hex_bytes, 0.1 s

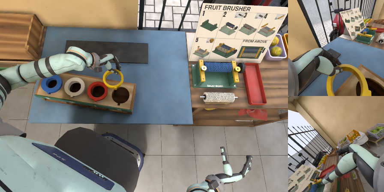R 361 643 4, 30 6 95, 95 5 -30, 81, tips 13 -10 103, 18 89 104, 3 89 105. L -75 738 362, 48 82 -30, -44 -7 -90, 4, tips 13 -29 105, 18 -46 106, 3 -46 106. Base. Camera 896, 6 95 31, 100 -6 0

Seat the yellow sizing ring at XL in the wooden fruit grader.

80080080080080080000080080080080080080080080080088C84D8697807F38B1FFF800800800800800800800800800800800800
